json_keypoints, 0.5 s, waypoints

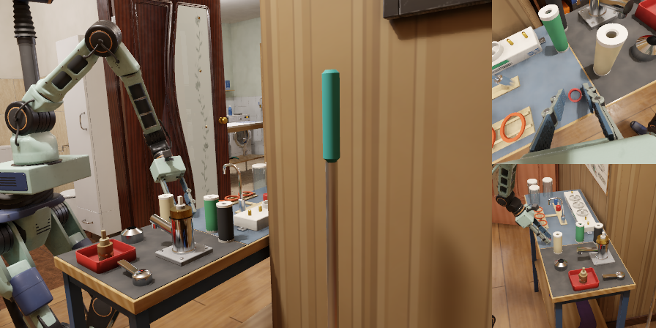R 505 70 28, 50 -38 -78, -61 -79 0, 41. Camera 1028 -974 365, -28 94 -17, 96 28 -5
{"arm": {"points": [445.7, 115.8, 122.0, 524.0, 94.1, 28.4, 486.4, 45.4, 28.5]}}

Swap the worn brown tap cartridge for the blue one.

{"arm": {"points": [445.7, 116.2, 120.3, 517.7, 86.1, 26.8, 493.1, 54.2, 26.9]}}
